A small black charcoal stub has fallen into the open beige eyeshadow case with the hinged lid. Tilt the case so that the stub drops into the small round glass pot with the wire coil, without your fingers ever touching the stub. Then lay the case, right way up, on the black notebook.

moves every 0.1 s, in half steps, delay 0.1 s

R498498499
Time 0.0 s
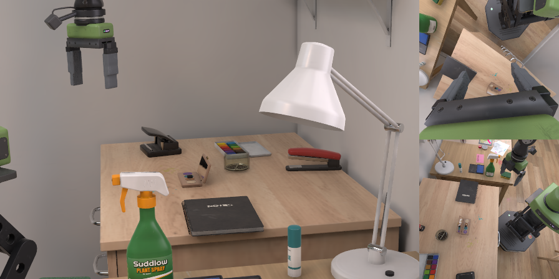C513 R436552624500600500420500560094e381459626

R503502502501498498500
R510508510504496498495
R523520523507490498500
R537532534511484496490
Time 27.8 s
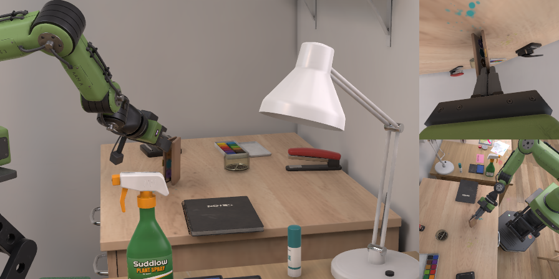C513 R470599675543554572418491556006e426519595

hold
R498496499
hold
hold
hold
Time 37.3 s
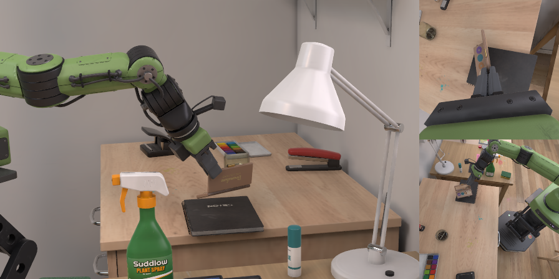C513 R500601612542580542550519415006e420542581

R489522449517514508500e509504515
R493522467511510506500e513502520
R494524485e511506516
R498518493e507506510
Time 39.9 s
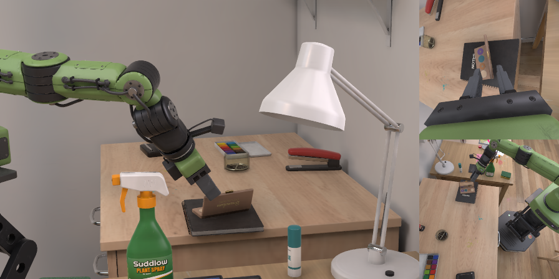C513 R498603598541577549538534414034e422541583

R490422510500500500540e478462466
R488418519500500500540e479460471
R489422521e481458478
R487432523e485462486
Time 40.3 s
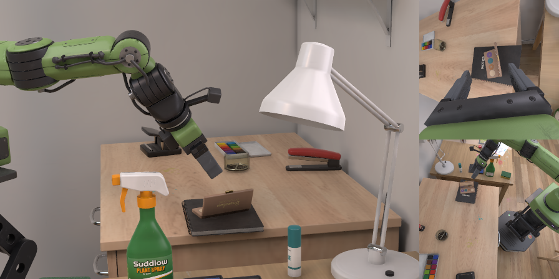C513 R496588600542577548538534414090e417534577

R491450518e492472494
R493466512e494480495
hold
hold
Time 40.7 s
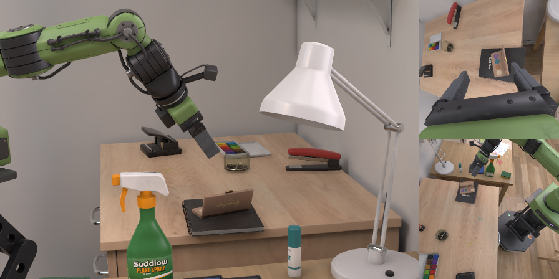C513 R495579603541577548537534414094e415527575

hold
hold
hold
hold
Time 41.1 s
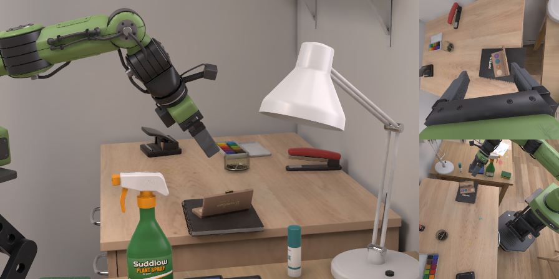C513 R495579604541577548538534414094e415527574

R499498502
hold
hold
hold
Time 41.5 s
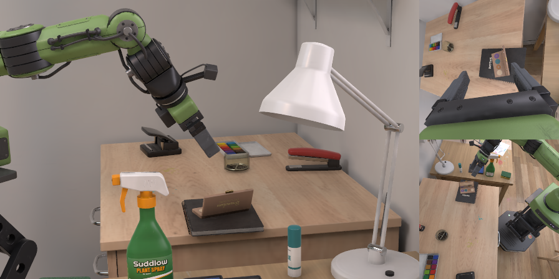C513 R495579604541577548538534414094e415527575

done
